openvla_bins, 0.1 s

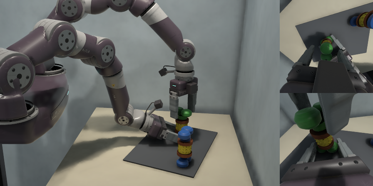R 148 154 1249, 91 35 21, 8 34 -94, 68. L 153 66 1218, 1 94 33, -76 22 -62, 80. Base. Camera 587, 1 -94 -33

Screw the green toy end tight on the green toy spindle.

128 128 128 128 128 128 158 129 128 127 128 85 113 217 128 128 128
